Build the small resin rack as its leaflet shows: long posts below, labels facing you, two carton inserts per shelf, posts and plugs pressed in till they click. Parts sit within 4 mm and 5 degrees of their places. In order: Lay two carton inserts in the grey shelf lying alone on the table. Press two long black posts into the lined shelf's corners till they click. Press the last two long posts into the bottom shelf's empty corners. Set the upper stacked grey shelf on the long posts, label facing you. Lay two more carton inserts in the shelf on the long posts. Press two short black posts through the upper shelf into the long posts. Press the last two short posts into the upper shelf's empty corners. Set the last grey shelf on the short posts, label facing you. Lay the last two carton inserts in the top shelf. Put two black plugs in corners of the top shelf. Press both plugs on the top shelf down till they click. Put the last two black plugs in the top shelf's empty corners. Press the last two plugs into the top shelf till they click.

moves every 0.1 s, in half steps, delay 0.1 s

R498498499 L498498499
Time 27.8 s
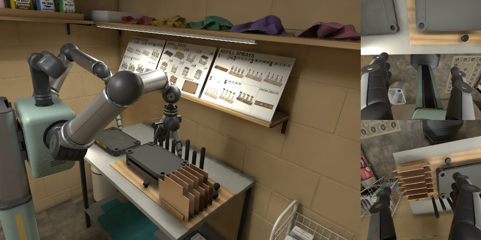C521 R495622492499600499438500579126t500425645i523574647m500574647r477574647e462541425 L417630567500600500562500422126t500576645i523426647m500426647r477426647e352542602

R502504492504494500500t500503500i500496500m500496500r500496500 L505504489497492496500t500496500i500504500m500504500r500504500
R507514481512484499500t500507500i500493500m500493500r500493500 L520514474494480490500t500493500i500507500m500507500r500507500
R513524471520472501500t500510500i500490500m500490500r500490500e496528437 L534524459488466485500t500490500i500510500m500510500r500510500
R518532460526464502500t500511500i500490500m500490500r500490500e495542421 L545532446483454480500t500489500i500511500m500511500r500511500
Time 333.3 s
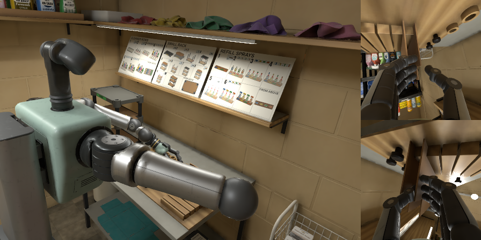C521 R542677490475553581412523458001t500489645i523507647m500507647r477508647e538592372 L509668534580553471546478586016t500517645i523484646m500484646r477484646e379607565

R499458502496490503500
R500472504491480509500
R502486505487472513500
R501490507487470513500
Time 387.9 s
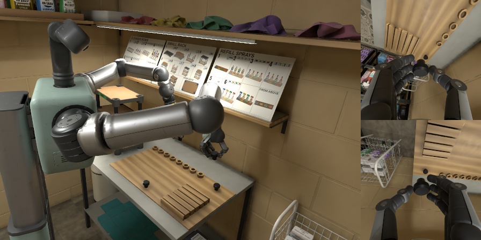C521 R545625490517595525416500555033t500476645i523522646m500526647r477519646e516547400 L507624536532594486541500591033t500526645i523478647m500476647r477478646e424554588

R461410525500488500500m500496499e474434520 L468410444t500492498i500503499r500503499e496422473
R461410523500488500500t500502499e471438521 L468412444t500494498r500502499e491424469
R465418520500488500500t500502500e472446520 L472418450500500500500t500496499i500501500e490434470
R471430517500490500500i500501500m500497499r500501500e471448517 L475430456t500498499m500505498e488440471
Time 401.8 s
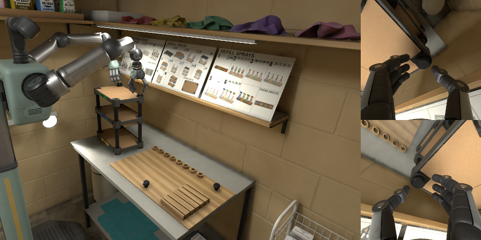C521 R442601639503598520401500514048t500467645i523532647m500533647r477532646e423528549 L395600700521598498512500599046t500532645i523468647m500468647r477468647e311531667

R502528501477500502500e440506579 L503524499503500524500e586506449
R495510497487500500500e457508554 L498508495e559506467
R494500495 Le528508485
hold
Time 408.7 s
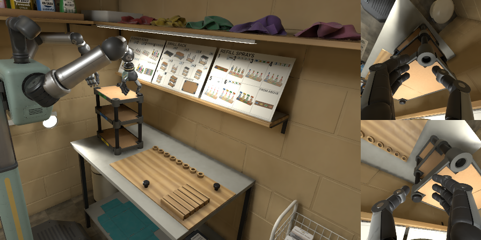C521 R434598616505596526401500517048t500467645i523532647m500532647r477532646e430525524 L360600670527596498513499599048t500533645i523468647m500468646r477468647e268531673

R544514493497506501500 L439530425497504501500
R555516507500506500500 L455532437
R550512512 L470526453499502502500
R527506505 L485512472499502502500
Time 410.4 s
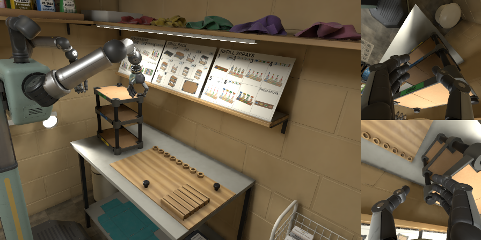C521 R445601616506597525402500521048t500467645i523532647m500532647r477532646e432527524 L347607654526596496515500599048t500533645i523468647m500468646r477468647e256537673

B498479501
B497469501
B497461501
B496453501
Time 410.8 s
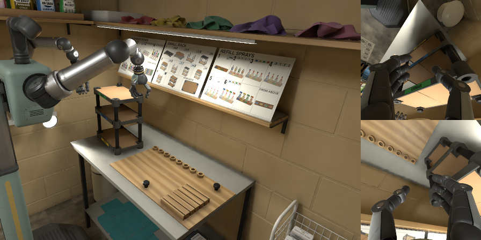C521 R451601609506597525402501520048t500467645i523532647m500532647r477532646e437528517 L353608646526596496515500599048t500533645i523468647m500468646r477468647e261537667

B496447501
B495442501
B495436502
B494434502
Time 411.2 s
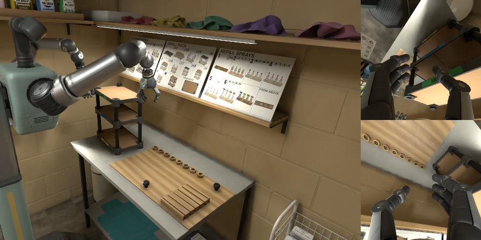C521 R466601590506597525402500520048t500467645i523532647m500532647r477532646e451527499 L368608627526596496514500599048t500533645i523468647m500468646r477468647e275537648

B494432501
B494432501
B495434502
B495438502
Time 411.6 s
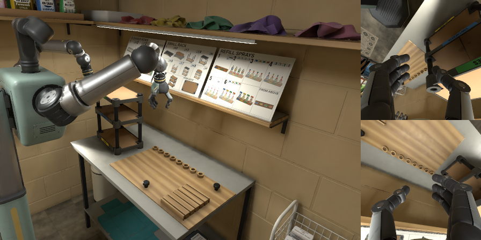C521 R484601566505597525402500520048t500467645i523532647m500532647r477532646e469527476 L385607603526596497514500599048t500533645i523468647m500468646r477468647e292537624

B495442501
B496448501
B496456501
B497463501
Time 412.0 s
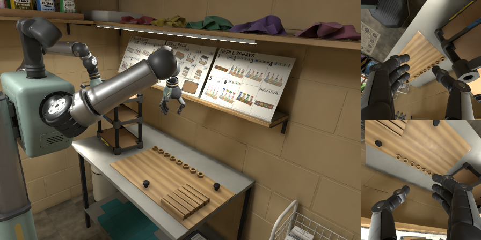C521 R499601547505597525402500519048t500467645i523532647m500532647r477532646e485527457 L401607583526596497514500599048t500533645i523468647m500468646r477468647e307537604

B498472501
B498481500
B499491500
L495500502
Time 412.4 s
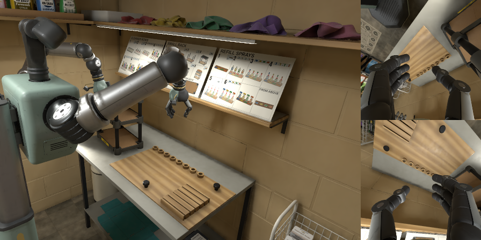C521 R506601538505597526402500519048t500467645i523532647m500532647r477532646e493527447 L407607575526597497513500599048t500533645i523468647m500468646r477468647e315537593

hold
hold
hold
hold
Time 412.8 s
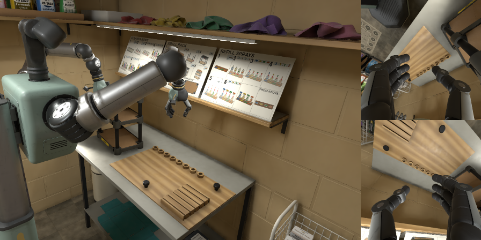C521 R505601540505597525402500519048t500467645i523532647m500532647r477532646e494527447 L406608576526596497513500599048t500533645i523468647m500468646r477468647e316537593

hold
hold
hold
R513520496500506500500 L513518488500502500500
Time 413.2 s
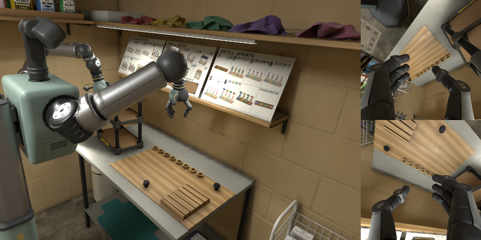C521 R505601539505597525402500519048t500467645i523532647m500532647r477532646e494527446 L407607575526596497513500599048t500533645i523468647m500468646r477468647e316537593

R530544493500510500500 L529540479500506500500
R548566489500516500500 L545560469498508499500
R555576488503518499500 L555568463499510497500
R558582487503520499500 L558574460499512497500e579508517
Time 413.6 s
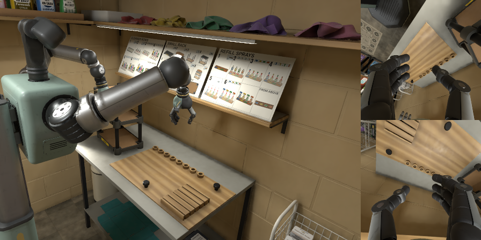C521 R513612538508597524404500528048t500467645i523532647m500532647r477532646e497532447 L414617571526596495518501598048t500533645i523468647m500468646r477468647e323537595

R557582484501520498500 L556576459499512497500e585512514
R555578488501520498500 L553574462500510496500e584520511
R555582488501520498500 L554574460500510496500e589528509
R554578487503520499500 L553572462499510497500e587532506
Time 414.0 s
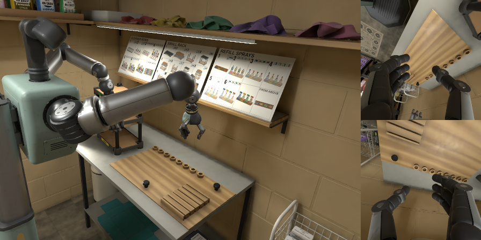C521 R526631535512596524409501542048t500467645i523532647m500532647r477532646e501543447 L427634562527596492526501596048t500533645i523468647m500468646r477468647e342540598

R553580484503520499500 L552574459499512497500e587538501
R552578481501520498500 L551574456500512496500e581542498
R550578480501520498500 L549574455500510496500e582546492
R548582480504520497500 L548574453500510496500e582550488
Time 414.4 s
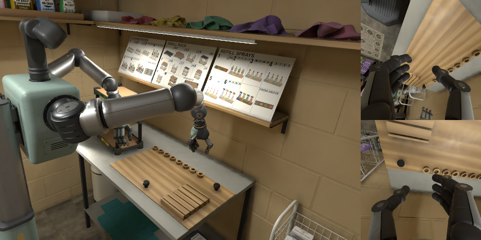C521 R538649532516596522417501556048t500467645i523532647m500532647r477532646e504553449 L439651553528595489534501594048t500533645i523468647m500468646r477468647e361548598

R547580479504518497500 L548572453500510496500e578552483
R547580477504518497500 L548574453500510496500e576556478
R547578477504520497500 L548574453499510497500e571560475
R547576479504520497500 L547572452499510497500e566560471
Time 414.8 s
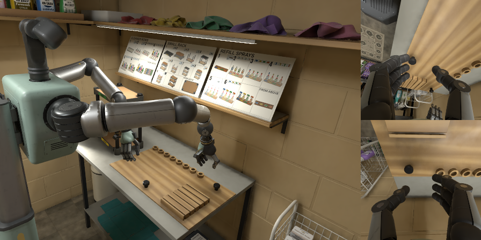C521 R549667527520596521426500567048t500467645i523532647m500532647r477532646e505564450 L450668542529595486542501591048t500533645i523468647m500468646r477468647e379559594

R545574482503518499500 L545568455500510496500e562556466
R535560484503514499500 L534556463500508496500
R523538489502510496500 L523536476499506497500
R508518493 L509518487
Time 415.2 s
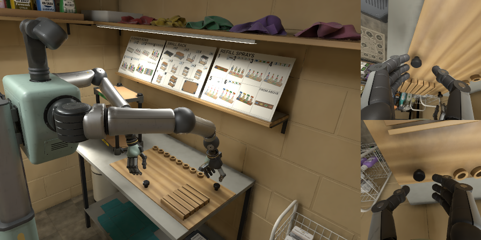C521 R559682523523595520435500576048t500467645i523532647m500532647r477532646e505575453 L460682533529594484548500588048t500533645i523468647m500468646r477468647e392570587

hold
hold
hold
hold
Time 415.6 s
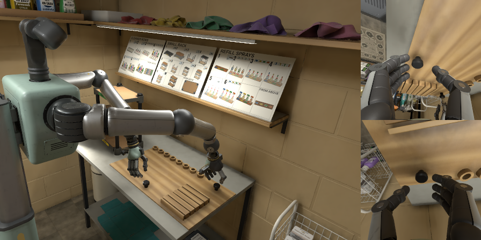C521 R560684523524595520436500577048t500467645i523532647m500532647r477532646e504577454 L460683532529594483548500588048t500533645i523468647m500468646r477468647e393573586

hold
R497496501 L497498501
L496498503
hold
R496496500 L497498501
hold
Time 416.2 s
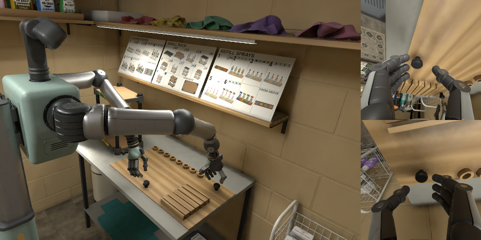C521 R560684523524595520436500577048t500467645i523532647m500532647r477532646e504577454 L460683533529594483548500588048t500533645i523468647m500468646r477468647e393573586

hold
R490500497500502500500 L505500487501500498500
R487504495 L513502475
R492516498 L514514476
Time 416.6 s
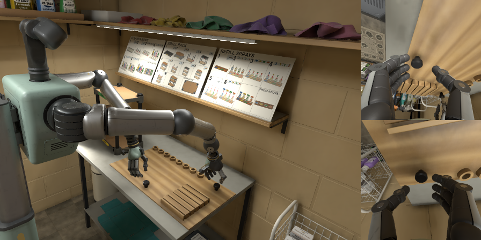C521 R559684523524595520436500577048t500467645i523532647m500532647r477532646e505577454 L461683532530594484548500588048t500533645i523468647m500468646r477468647e394573586

R499526502 L513524484
R502532505 L510530489
R504532509 L508532493
R504532509 L507532495
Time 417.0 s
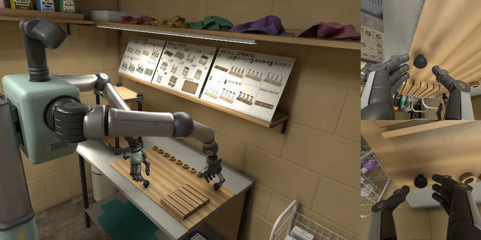C521 R559689523524595520436500577048t500467645i523532647m500532647r477532646e504581456 L464688527530594484548500588048t500533645i523468647m500468646r477468647e398577582

R504528504500500500500 L507530495
R501516503 L504518497
hold
hold
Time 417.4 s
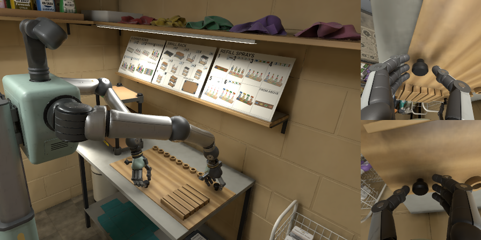C521 R561696525524595520436500577048t500467645i523532647m500532647r477532646e501587461 L466694527530594484548500588048t500533645i523468647m500468646r477468647e400582580

hold
hold
R496498498 L498498499
hold
hold
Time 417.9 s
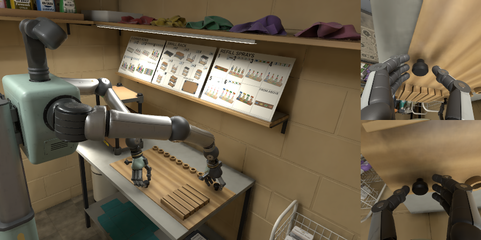C521 R561696525524595520436500577048t500467645i523532647m500532647r477532646e501587461 L466694527530594484548500588048t500533645i523468647m500468646r477468647e400582580

L496498498
Le504496497
hold
hold
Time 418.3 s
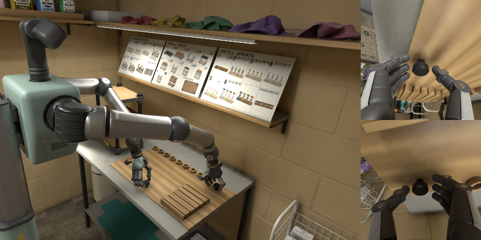C521 R560696525524595520436500577048t500467645i523532647m500532647r477532646e501587460 L466694526530594484548500588048t500533645i523468647m500468646r477468647e400582580

Rt500504500i500496500m500496500r500497500 Lt500497500i500504500m500503500r500503500
Rt500505500i500495500m500494500r500495500 Lt500495500i500505500m500506500r500505500
Rt500505500i500495500 Li500505500m500510500
Rt500506500i500495500m500494500r500495500 Lt500495500i500505500m500504500r500505500
Rt500506500i500495500m500495500r500495500 Lt500495500i500505500m500504500r500505500
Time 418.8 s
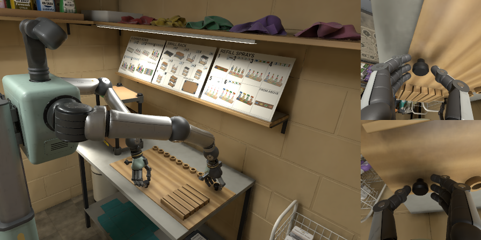C521 R561696525524595520436500577040t500470645i523528647m500528647r477528646e501587460 L466694526530594484548500588040t500530645i523472647m500473646r477472647e400581579

Rt500502500i500499500m500499500r500499500 Lt500495500m500503500
Rt500506498i500497499m500496498r500497499 Lt500493498i500503499m500504499r500503499
Rt500511497i500495499m500493498r500495499 Lt500485495i500507498m500509498r500507498
R496486500t500506498i500497499m500495498r500498499 L497488501t500481493i500509497m500512497r500509497
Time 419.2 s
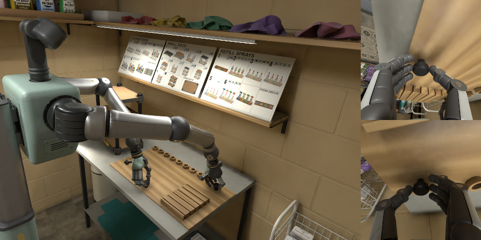C521 R561696525524595520436500577033t500474645i523525646m500525647r477525646e501587460 L466694526530594484548500588033t500526645i523477646m500475647r477476646e400581579

R496466500t500505499i500498500m500494499r500498500 L497468501t500485495i500506498m500511497r500506498
R484444501500496500500m500493499e510456489 L498444513500496500500t500489497i500504500m500514497r500504500
R461428503500492500500 L499426533500490500500t500493498i500500501m500513497r500502500
R445418506500488500500t500503499 L497414550500486500500t500495499i500498501m500512497r500501500
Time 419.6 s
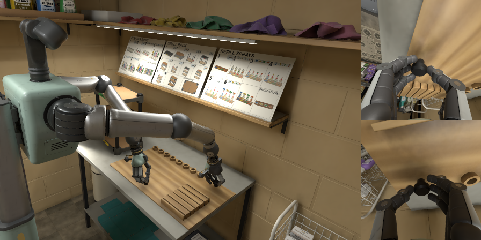C521 R559689525524595520435500576032t500476644i523521646m500526647r477522646e503581458 L466688528530594484547500588031t500521643i523484644m500473647r477482645e399577581

R440416508497486501500 L497410555500484500500t500497500i500497501m500510498r500499501e468436524
R440416508497484501500t500504499m500492498 L499410555499484502500t500499500i500496501m500509498r500498501
R440416508499484502500i500499500 L501410556499482502500t500499500m500508498r500497501
R439414510499486502500t500505499 L500408558501482503500t500501500i500497501
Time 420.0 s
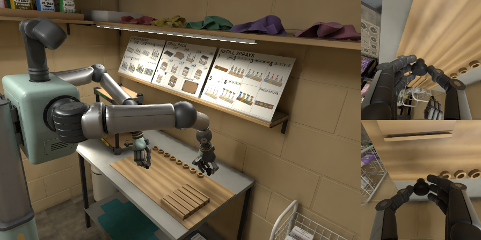C521 R547672527522595522428500569031t500476645i523521646m500525647r477521646e506568449 L466669539531594488537500593032t500523644i523482645m500473647r477481646e392564587

R439416510499486502500r500499500e496448491 L497412555501484503500m500506498r500497500
R439414510499484502500 L500408558500484500500i500498500m500506499
R439416510499484502500m500494499 L498410557500484500500t500498500i500499500m500506499r500499500
R439416510499486502500t500504499r500501500 L499410555502482501500t500495499i500501500m500507499r500501500e470450501
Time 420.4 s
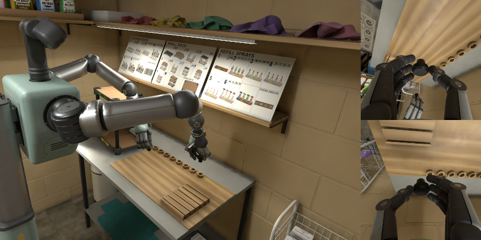C521 R535653529518595524420500561031t500476645i523520646m500525647r477521646e505556444 L467649552532594492524500597033t500526645i523479646m500475647r477478646e383552590

R440416508497486501500t500503499i500501500 L499410555501482503500t500492498i500502499m500508498r500503499e475450496
R438416507497486501500 L501408556500484500500e475456496
R437416509500486500500t500502500m500494499 L500408558500484500500t500493498e476460495
R439416510500484500500 L498410557500484500500t500495499m500507499r500500501e480462490
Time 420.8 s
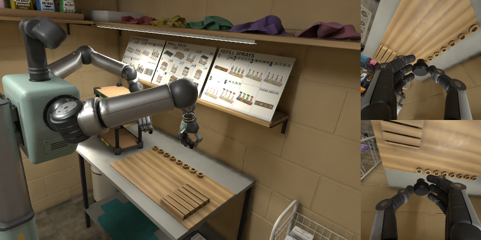C521 R522635531515596525414500551032t500476645i523521646m500525647r477522646e503546442 L467629565532595496511500599032t500525645i523480645m500475647r477480645e376541591

R440416508499484502500t500503499m500493498 L499410555500482500500t500496499i500499501
R437414509500484500500t500504499 L501408556502482501500m500507499
R439418510500486500500m500494498e479454507 L499410555502484501500t500497499m500507498r500499500
R445424508499488502500 L499418551501486498500t500498500i500499500m500506498
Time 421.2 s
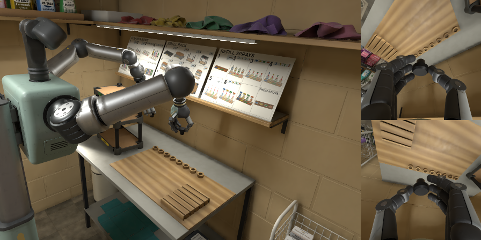C521 R508616533512595527409500541031t500475645i523521646m500524647r477522646e500537440 L467609578532595500498500600032t500525645i523480646m500475647r477480646e371533588

R454438506499490502500 L499434542501486498500t500499500
R469460504500492500500 L499456529m500505499r500499500
R486480502 L499478511502496501500
Rt500505499 Lt500497499
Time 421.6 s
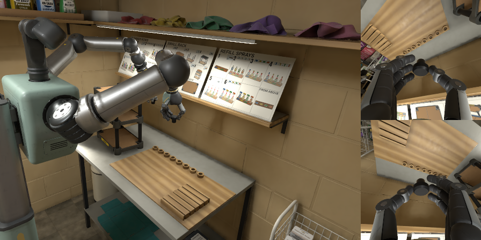C521 R499603535510595528406500534032t500475645i523521646m500524647r477522646e496529441 L467595587533594503489500599033t500526645i523479646m500476647r477479646e369527586

Lm500505499
L499500497t500496499
hold
Lm500506498
